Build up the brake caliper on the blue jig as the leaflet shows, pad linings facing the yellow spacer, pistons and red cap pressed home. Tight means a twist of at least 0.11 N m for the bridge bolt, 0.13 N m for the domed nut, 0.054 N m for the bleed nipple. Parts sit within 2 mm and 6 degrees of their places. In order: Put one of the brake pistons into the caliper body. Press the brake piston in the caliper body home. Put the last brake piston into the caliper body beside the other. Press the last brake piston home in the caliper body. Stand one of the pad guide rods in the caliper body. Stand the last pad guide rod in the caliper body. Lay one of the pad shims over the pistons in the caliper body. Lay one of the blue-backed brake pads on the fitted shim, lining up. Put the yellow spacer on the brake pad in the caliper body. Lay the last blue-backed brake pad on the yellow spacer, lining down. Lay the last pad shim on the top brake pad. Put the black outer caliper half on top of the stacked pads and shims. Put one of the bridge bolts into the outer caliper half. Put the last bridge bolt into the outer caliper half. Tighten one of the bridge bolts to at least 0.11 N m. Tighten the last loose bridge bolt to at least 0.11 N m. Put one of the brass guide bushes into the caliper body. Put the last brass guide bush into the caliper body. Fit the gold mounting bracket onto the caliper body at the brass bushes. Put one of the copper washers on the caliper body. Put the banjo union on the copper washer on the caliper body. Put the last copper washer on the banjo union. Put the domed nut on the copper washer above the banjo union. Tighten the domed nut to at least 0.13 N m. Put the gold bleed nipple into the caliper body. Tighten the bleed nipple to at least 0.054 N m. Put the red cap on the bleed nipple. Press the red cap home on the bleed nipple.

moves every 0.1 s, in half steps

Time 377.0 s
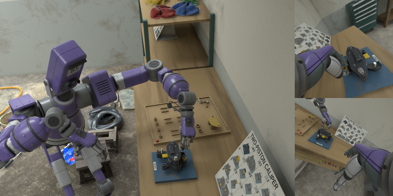C534 R424732500500600500599500486096t515488623i521606624m504606625r487607622e334716486 L521772550483599499484498599010t515468625i524443625m506442626r490457556e493718640

L497516490
L500510496500500498500
Lm500507497
L500502500
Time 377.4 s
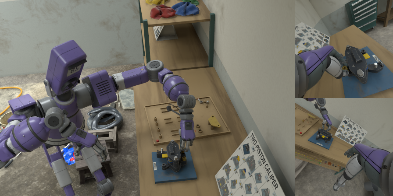C534 R424732500500600500599500486096t515488623i521606624m504606625r487607622e334716486 L521774549484599499485498599011t516468624i524443625m506442625r490457556e494717639

hold
hold
hold
L504500502499500512500
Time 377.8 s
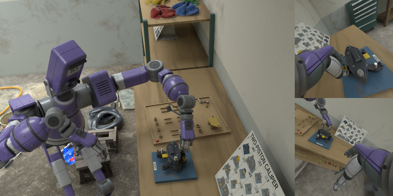C534 R424732500500600500599500486096t515488623i521606624m504606625r487607622e334716486 L521774549484599499485498599011t516468624i524443625m506441626r490457556e494718639

L508500503499500524500
L510502503499500530500
L508504501499500528500
L506506499
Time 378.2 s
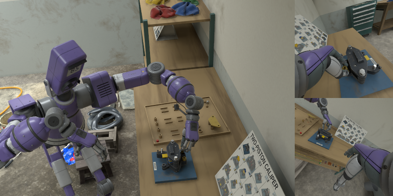C534 R424732500500600500599500486096t515488623i521606624m504606625r487607622e334716486 L522775549465594498485496599011t516468624i524443625m506441626r490457556e495718634

L502506500499500506500t500488496
L500504500
L500504500
L502504500500500496500
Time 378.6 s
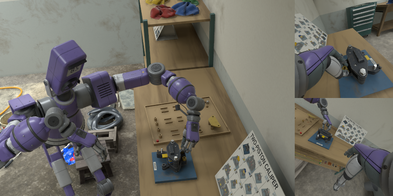C534 R424732500500600500599500486096t515488623i521606624m504606625r487607622e334716486 L522776549464593498485496599011t515468624i524443625m506441626r490457556e495718633

L502502500501500494500
L500500500501500492500
L502500500501500492500
L502500500501500492500
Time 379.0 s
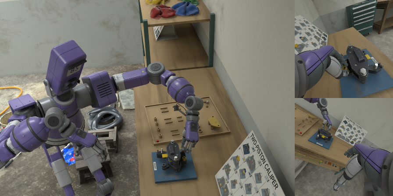C534 R424732500500600500599500486096t515488623i521606624m504606625r487607622e334716486 L523776549469595499485496599011t515468624i524443625m506441626r490457556e495718634

L502502502501500492500
L500502502501500490500
L500502500501500490500
L498502500501500490500t500486496m500508496
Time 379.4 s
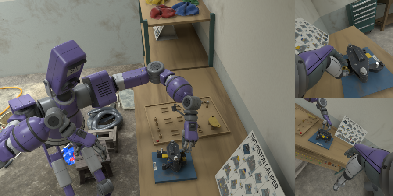C534 R424732500500600500599500486096t515488623i521606624m504606625r487607622e334716486 L523776549476597499485497599011t516468624i524443625m506441626r490457556e495718635

L494504501501500490500t500488497m500507497
L492504501501500490500t500487497m500508497
L492504501501500490500t500486496i499506498m499509496
L492504501501500490500t500484495i498507498
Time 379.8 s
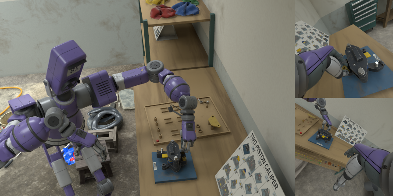C534 R424732500500600500599500486096t515488623i521606624m504606625r487607622e334716486 L522776549483599499485498599011t516467624i524443625m506441626r490457556e494718638

L492506501501500492500m499510496
L496506500
Li498508497
L500506500500500500500
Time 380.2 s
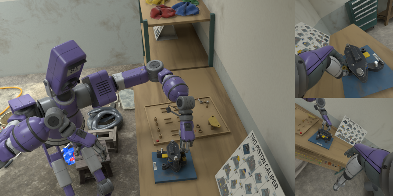C534 R424732500500600500599500486096t515488623i521606624m504606625r487607622e334716486 L521776549486599500484498599010t515467624i523442626m506441626r490457556e494717639

hold
hold
L500498502
L500492502
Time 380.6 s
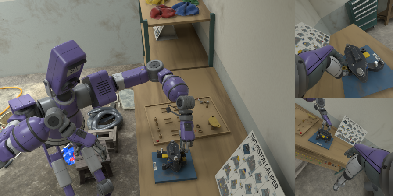C534 R424732500500600500599500486096t515488623i521606624m504606625r487607622e334716486 L521776549486599500484498599010t515467624i523443625m506441626r490457556e494717639

L500490502
Lt500489497i499506498m500508496
L500496500
hold
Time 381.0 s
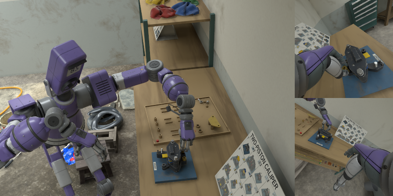C534 R424732500500600500599500486096t515488623i521606624m504606625r487607622e334716486 L521775550486599500484498599011t515468625i523443625m506442626r490457556e494717639

L500498498
hold
hold
hold
L500500500497500506500
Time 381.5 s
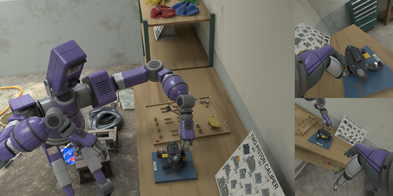C534 R424732500500600500599500486096t515488623i521606624m504606625r487607622e334716486 L521774549486599500484498599011t515468625i523443625m506442626r490457556e494717639

L502502500495500513500
L506504501496500521500
L508504501497500525500
L506504499498500516500
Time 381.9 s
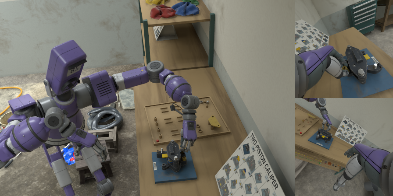C534 R424732500500600500599500486096t515488623i521606624m504606625r487607622e334716486 L521775549473596497485499599011t515468625i523443625m506442626r490457556e494718637

L502506500
hold
L500504500
L502504500500500498500
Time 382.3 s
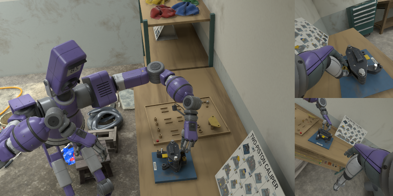C534 R424732500500600500599500486096t515488623i521606624m504606625r487607622e334716486 L522776549471596497485499599011t515468625i523443625m506442626r490457556e495718636

L502502500499500494500
L502500500501500492500
L502500500501500492500
L500500500501500492500
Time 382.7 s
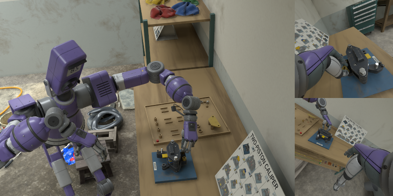C534 R424732500500600500599500486096t515488623i521606624m504606625r487607622e334716486 L522776549475597497485499599011t515468625i523443625m506442626r490457556e495718636

L500500502501500492500
L500498500499500490500
L500500500499500490500
L498502500501500490500
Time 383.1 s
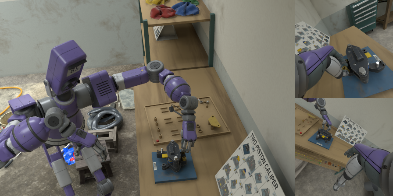C534 R424732500500600500599500486096t515488623i521606624m504606625r487607622e334716486 L522776549482598497485500599011t515468625i523443625m506442626r490457556e494718638

L496502500501500490500
L492502499501500490500
L492502499501500490500i499505498m500507497
L492502499501500490500
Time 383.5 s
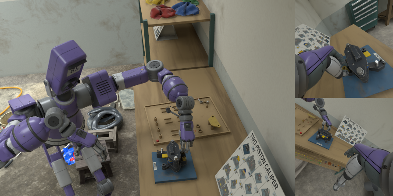C534 R424732500500600500599500486096t515488623i521606624m504606625r487607622e334716486 L521776549489599497485501599011t515468625i523443625m506442626r490457556e493718640

L494502501501500492500
L496500500
hold
hold
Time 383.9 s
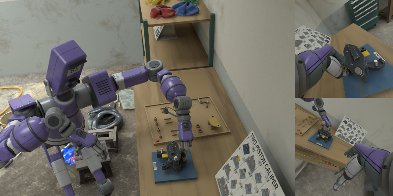C534 R424732500500600500599500486096t515488623i521606624m504606625r487607622e334716486 L521777549493600498485501599011t515468625i523443625m506441626r490457556e493718641

L500506500
L500512500
L500516500
L500514500
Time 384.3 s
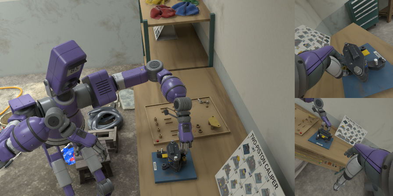C534 R424732500500600500599500486096t515488623i521606624m504606625r487607622e334716486 L521779549493600498485501599011t515468625i523443625m506441626r490457556e493718641

L498510500
hold
hold
hold
Lt500494498i500502499m500504498
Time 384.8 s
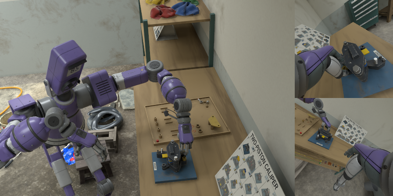C534 R424732500500600500599500486096t515488623i521606624m504606625r487607622e334716486 L521780549493600498485501599011t515468625i523443625m506441626r490457556e493719641

Lt501500500i500501500m500501500
Lt500501500i500499500m500499500
L500498500500498500500t500501500i500498500m500498500
L500488500t500502500i500497500m500498500
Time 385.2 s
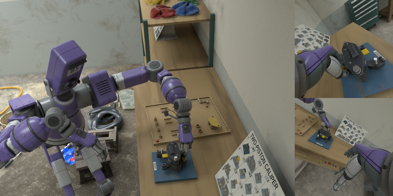C534 R424732500500600500599500486096t515488623i521606624m504606625r487607622e334716486 L521780549493600498484501599014t515470625i524442625m506440626r490457556e493719641

L500476500500500500500t500503500i500497500m500497500
L500458500t500506499i500492500m500493499r500501504
L500450500t500503500r500502506
L500464500m500496500r500503507
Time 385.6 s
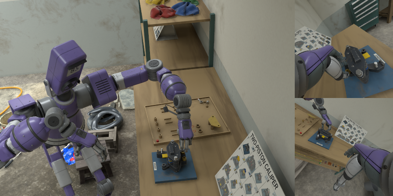C534 R424732500500600500599500486096t515488623i521606624m504606625r487607622e334716486 L521772549493600498484501599025t515475624i524435625m506434625r490458559e493717642

Lm500499500r500501506
Lt500499500r500500504
Lr500500503
L502500502t500502500i500498500m500498500
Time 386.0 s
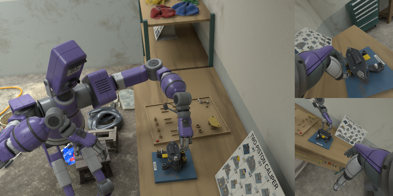C534 R424732500500600500599500486096t515488623i521606624m504606625r487607622e334716486 L521771549492600498484501599026t515474625i524433625m506433625r490460565e493717642

L507502511500488500500t500507500i500492500m500492500
L517504522500474498500t500513500i500487500m500487500
L526506535502456498500t500517500i500483500m500483500
L534506546502442498500t500518500i500482500m500482500
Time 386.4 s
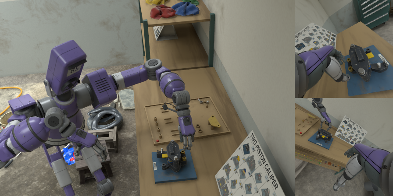C534 R424732500500600500599500486096t515488623i521606624m504606625r487607622e334716486 L524771553494600497468501595050t515485625i524421625m506420625r490460566e491719646

L536508552502434498500t500519500i500482500m500482500
L536508554502432498500t500519499i500486501m500482500
L538506554502432498500t500516498i500486499m500485500
L541508556504432498500i500491498
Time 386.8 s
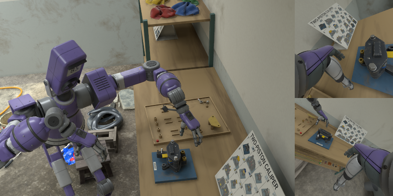C534 R424732500500600500599500486096t515488623i521606624m504606625r487607622e334716486 L532773564497600496428501569095t515508624i524399626m507398626r490460566e488725654

L540508554504432498500
L538508552504432498500
L538508554504430498500
L538508554504432500500
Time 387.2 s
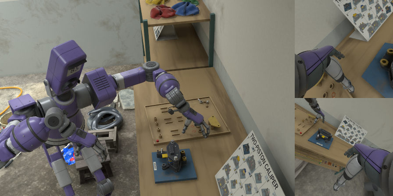C534 R424732500500600500599500486096t515488623i521606624m504606625r487607622e334716486 L540775576500600497404501527096t515512623i524398626m507394626r490460566e488726655

L540508554504432500500
L540508552504434500500
L540508554504432502500e515480472
L538508554504432502500
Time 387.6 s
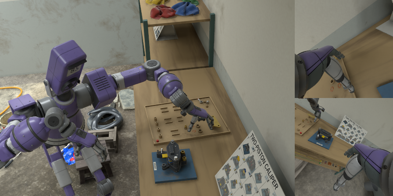C534 R424732500500600500599500486096t515488623i521606624m504606625r487607622e334716486 L548776587500600499402500479096t515512623i524398626m507394626r490460566e490723650

L538510554504432502500
L540506552504432500500
L540508554504432502500
L540508554502434502500
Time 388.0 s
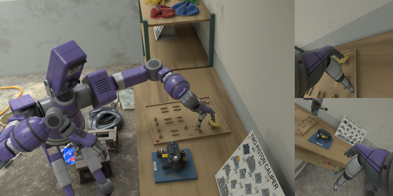C534 R424732500500600500599500486096t515488623i521606624m504606625r487607622e335716486 L556778598499600501423500436096t515512623i524398626m507394626r490460566e493718642

L540508554502432502500
L538508554502434502500
L538508552502434502500
L538506548502440502500
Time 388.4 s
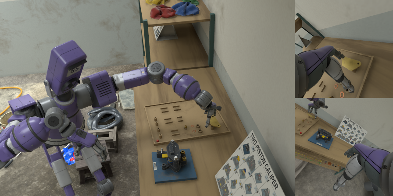C534 R424732500500600500599500486096t515488623i521606624m504606625r487607622e335716486 L564780609496600501462500408096t515512623i524398626m507394626r490460566e496716628

L530504537502454502500
L519502524500470500500
L510500515500482500500
L505500509
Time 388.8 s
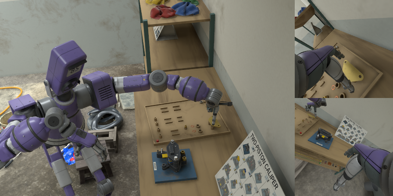C534 R424732500500600500599500486096t515488623i521606624m504606625r487607622e335716486 L568780615495600500487500401096t515512623i524398626m507394626r490460566e497721616

L502500504502498500500
L502500502
hold
hold
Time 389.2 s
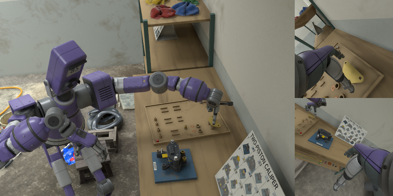C534 R424732500500600500599500486096t515488623i521606624m504606625r487607622e335716486 L569780615495600501488500401096t515512623i524398626m507394626r490460566e497721614

hold
L500516502498498498500
L500532502498496496500
L500540502
L500534500
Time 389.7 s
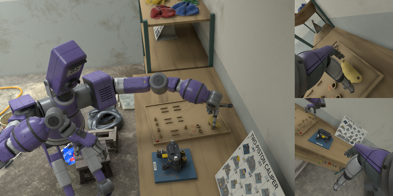C534 R424732500500600500599500486096t515488623i521606624m504606625r487607622e335716486 L569785616497600500489500401096t515512623i524398626m507394626r490460566e497723615

L500520500
L500506500
Li500495498
hold
Lt500498501i500500499m500502500
Lt500495502i500503500m500505500
